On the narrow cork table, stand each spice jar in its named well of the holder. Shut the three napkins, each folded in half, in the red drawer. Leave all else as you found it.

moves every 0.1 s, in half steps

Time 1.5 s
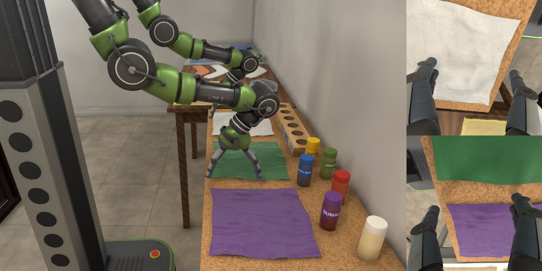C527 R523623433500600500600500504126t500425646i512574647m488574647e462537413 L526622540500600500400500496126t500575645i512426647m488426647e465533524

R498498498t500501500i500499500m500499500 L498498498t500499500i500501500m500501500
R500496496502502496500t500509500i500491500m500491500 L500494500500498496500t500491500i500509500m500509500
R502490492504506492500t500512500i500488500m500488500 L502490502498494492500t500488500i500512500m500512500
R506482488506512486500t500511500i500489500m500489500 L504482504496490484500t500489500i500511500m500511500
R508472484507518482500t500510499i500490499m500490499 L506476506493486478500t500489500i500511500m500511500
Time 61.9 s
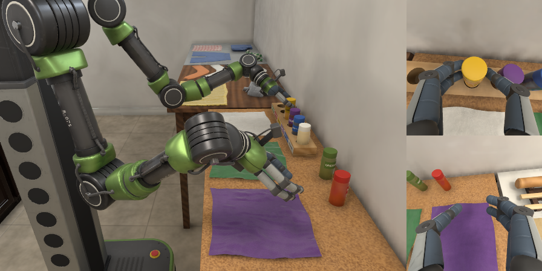C527 R549595380577564498498500400044t500469645i512530647m488530647e441605396 L589610539577564499498500400034t500526645i512476647m488473647e466594530

L498520500t500487497m500513496
L498516500
L498512500
hold
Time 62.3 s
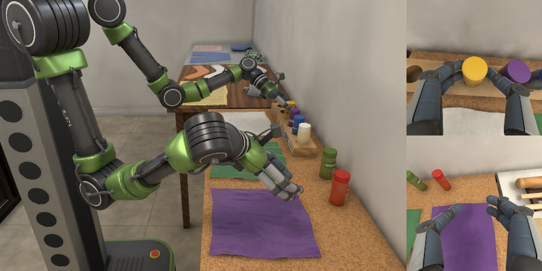C527 R549595380577564498498500400044t500469645i512530647m488530647e441605396 L589614539577564499498500400034t500527645i512476646m488474647e466594530

L498502500
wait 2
Lt500490497i500507498m500509498
Lt500496499i500503499m500503499
Lt500501500i500499500m500499500
Lt500502500i500498500m500498500
Lt500503500i500497500m500497500
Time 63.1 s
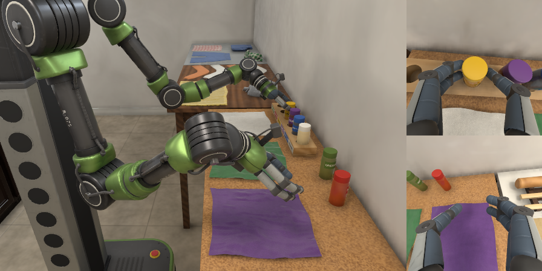C527 R549595380577564498498500400044t500469645i512530647m488530647e441605396 L589614539577564499498500400039t500529646i512474647m488472647e466594530

Lt500503500i500497500m500497500
hold
Lt500501500i500497500m500499500
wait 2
L488484500
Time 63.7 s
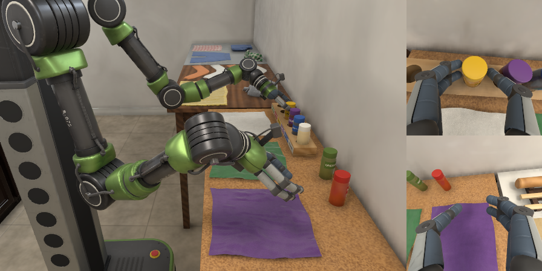C527 R549595380577564498498500400044t500469645i512530647m488530647e441605396 L589614539577564499498500400044t500531646i512470647m488470647e466594530

L478468499
L466446499
L458432493
L453422477
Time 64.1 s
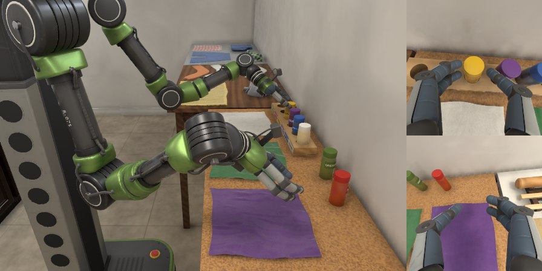C527 R549595380577564498498500400044t500469645i512530647m488530647e441605396 L585608539577564499498500400044t500531646i512470647m488470647e464595530

L455420455
L464434429
L475454407
L487476392
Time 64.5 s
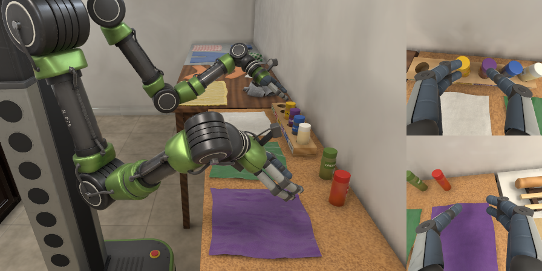C527 R549595380577564498498500400044t500469645i512530647m488530647e441605396 L579597530577564499498500400044t500531646i512470647m488470647e461597526

L493488384
L497496380
L498498380
L501498380
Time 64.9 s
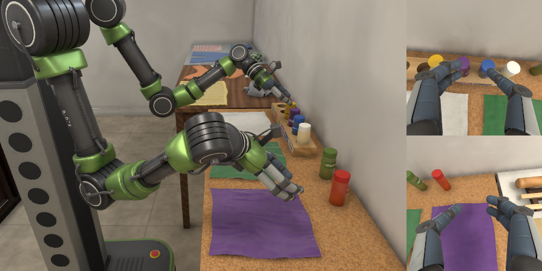C527 R549595380577564498498500400044t500469645i512530647m488530647e441605396 L578596511577564499498500400044t500531646i512470647m488470647e459599519

L501498380
L501498382
L501500382
L501500382
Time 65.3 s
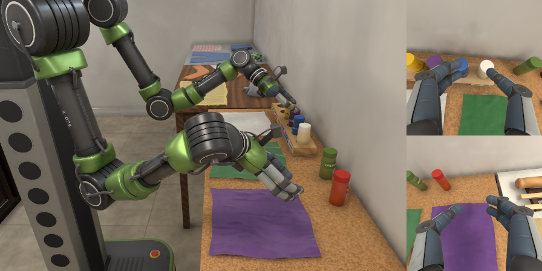C527 R549595380577564498498500400044t500469645i512530647m488530647e441605396 L579596492577564499498500400044t500531646i512470647m488470647e459599513

L503500382
L503498382
L503498382
L501498382
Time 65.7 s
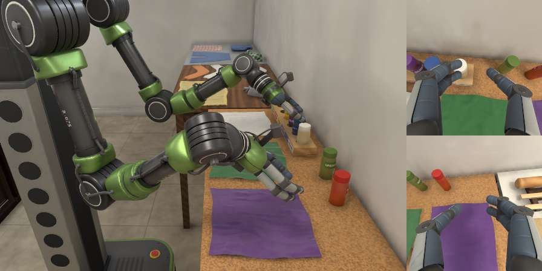C527 R549595380577564498498500400044t500469645i512530647m488530647e441605396 L580596473577564499498500400044t500531646i512470647m488470647e461598507

L501500382
L501500380
L503500380
L501500380
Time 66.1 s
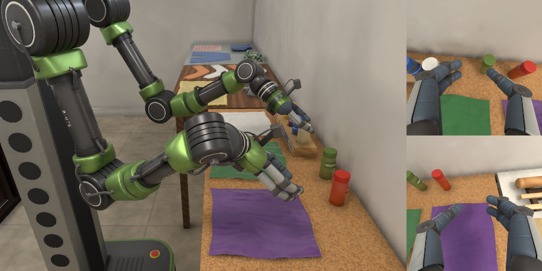C527 R549595380577564498498500400044t500469645i512530647m488530647e441605396 L580596454577564499498500400044t500531646i512470647m488470647e463596499

L501500382
L501500382
L501500384
L499500388
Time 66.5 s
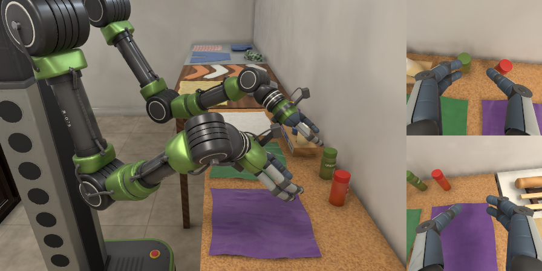C527 R549595380577564498498500400044t500469645i512530647m488530647e441605396 L581597435577564499498500400044t500531646i512470647m488470647e467592491

L499504394
L497514408
L496528424
L494538444
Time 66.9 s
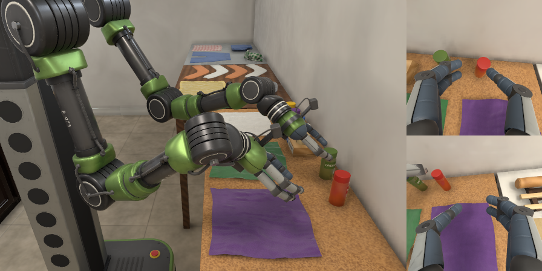C527 R549595380577564498498500400044t500469645i512530647m488530647e441605396 L581599419577564499499500400044t500531646i512470647m488470647e469588483

L495538458
L497528476
hold
hold
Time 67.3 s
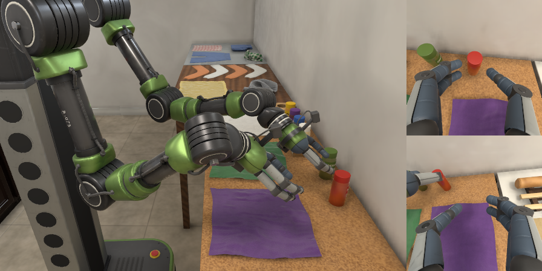C527 R549595380577564498498500400044t500469645i512530647m488530647e441605396 L581604414577564499498500400044t500531646i512470647m488470647e469587481

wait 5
L496498504
hold
hold
hold
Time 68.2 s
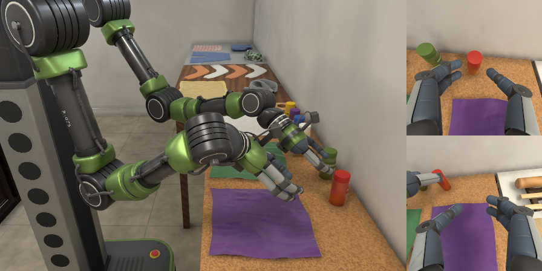C527 R549595380577564498498500400044t500469645i512530647m488530647e441605396 L580604414577564499498500400044t500531646i512470647m488470647e469587481

hold
L506510502t500506500i500494500m500494500
L514520502
L522530503m500495500
L528534503
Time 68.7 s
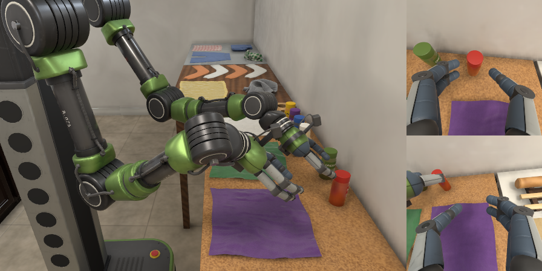C527 R549595380577564498498500400044t500469645i512530647m488530647e441605396 L583608414577564499498500400055t500536646i512465647m488465647e470586481

L530536503
L532534501
L532532501
L532528501
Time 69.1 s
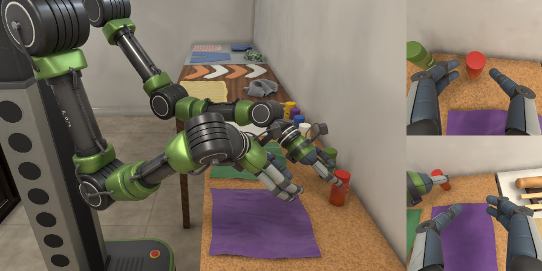C527 R549595380577564498498500400044t500469645i512530647m488530647e441605396 L588613414577564499498500400055t500537646i512464647m488464647e473583480

L528524503
L522520501
L514510502
L506504502
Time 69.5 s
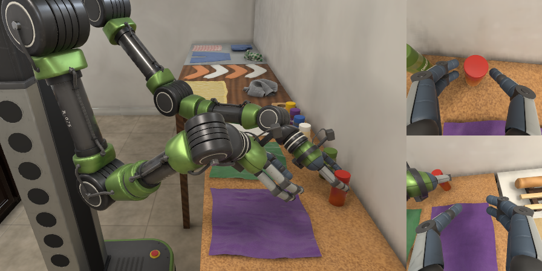C527 R549595380577564498498500400044t500469645i512530647m488530647e441605396 L592617414577564499498500400055t500537646i512464647m488464647e476580479

hold
hold
hold
L500498502t500495500i500505500m500505500
L502498500
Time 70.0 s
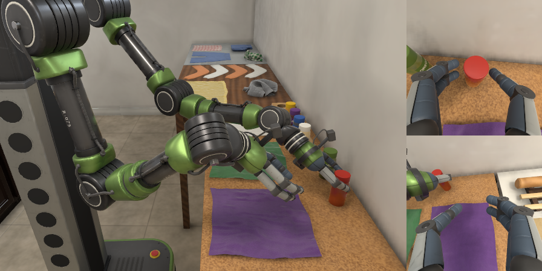C527 R549595380577564498498500400044t500469645i512530647m488530647e441605396 L592617414577564499498500400052t500535646i512466647m488466647e477580479

Lt500495500i500505500m500505500
Lt500495500i500505500m500505500
Lt500495500i500505500m500505500
Lt500495500i500505500m500505500
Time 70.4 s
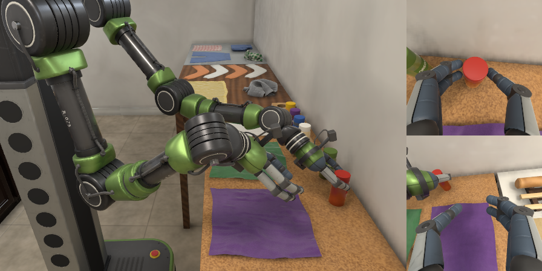C527 R549595380577564498498500400044t500469645i512530647m488530647e441605396 L593617413577564499498500400040t500529646i512472647m488472647e477579478

Lt500495500i500505500m500505500
Lt500499500i500505500m500501500
Li500505500
Lt500498499i500501499m500502499
Lt500492498i500503499m500506499
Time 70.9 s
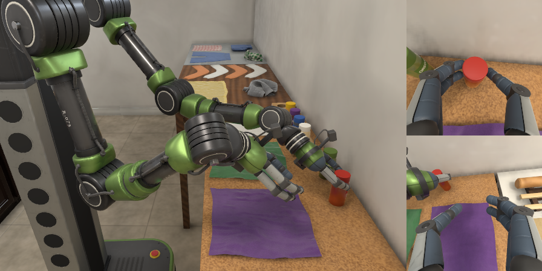C527 R549595380577564498498500400044t500469645i512530647m488530647e441605396 L593617414577564499498500400037t500529646i512476647m488473647e477579479

L498498502t500487497i500507498m500509498
Lt500485495i500510497m500511497
Lt500486496m500512497
hold
hold
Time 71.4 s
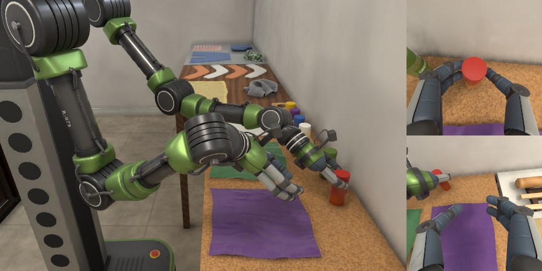C527 R549595380577564498498500400044t500469645i512530647m488530647e441605396 L593617414577564499498500400034t500526645i512476646m488473647e477579478

L498480502
L498460502
L498434502
L498414504
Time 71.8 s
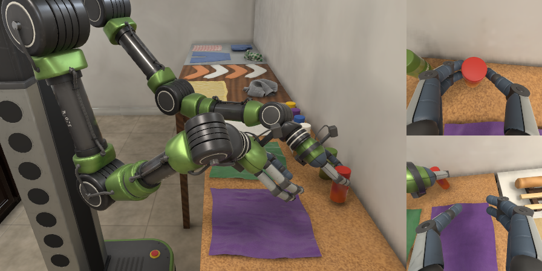C527 R549595380577564498498500400044t500469645i512530647m488530647e441605396 L593612414577564499498500400034t500526645i512476646m488473647e477579479

L496398508
L497388518
L495388536
L496396556
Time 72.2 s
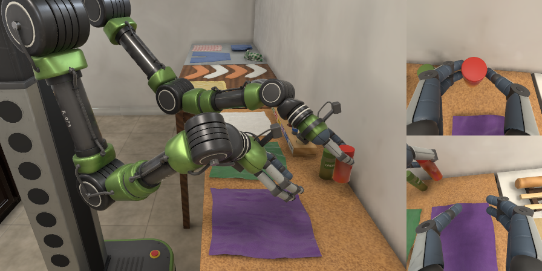C527 R549595380577564498498500400044t500469645i512530647m488530647e441605396 L593596415577564498498500400034t500526645i512476646m488473647e478579479

L496416580
L495438598
L495462612
L493480618
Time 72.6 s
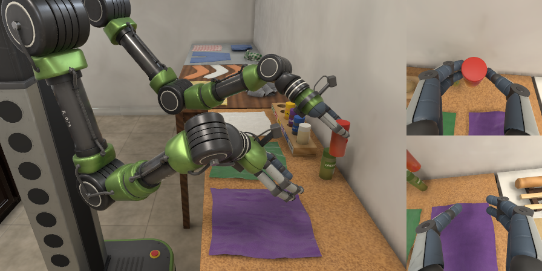C527 R549595380577564498498500400044t500469645i512530647m488530647e441605396 L592585429577564498498500400034t500526645i512476646m488473647e478581485

L494492622
L494496622
L494498622
L496498622
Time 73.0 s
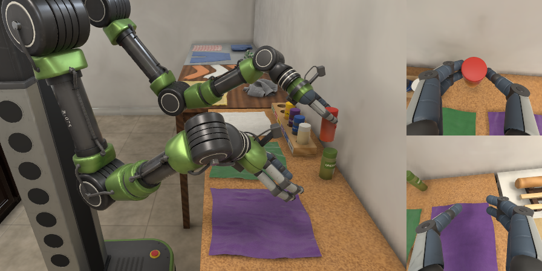C527 R549595380577564498498500400044t500469645i512530647m488530647e441605396 L592584448577564498498500400034t500526645i512476646m488473647e476586494

L496496624
L496498624
L494496624
L494498622
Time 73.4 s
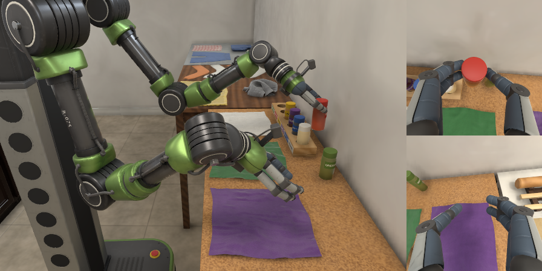C527 R549595380577564498498500400044t500469645i512530647m488530647e441605396 L591584468577564498498500400034t500526645i512476646m488473647e474589503

L494498622
L494498622
L494500622
L496498622
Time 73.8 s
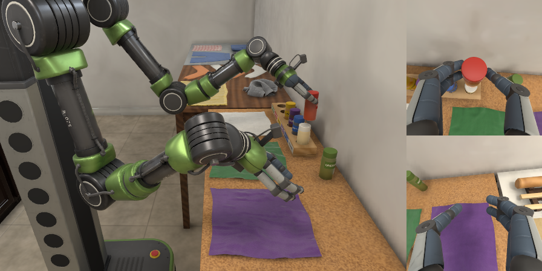C527 R549595380577564498498500400044t500469645i512530647m488530647e441605396 L591584487577564498498500400034t500526645i512476646m488473647e473591511

L496496622
L496498622
L494498622
L494498622
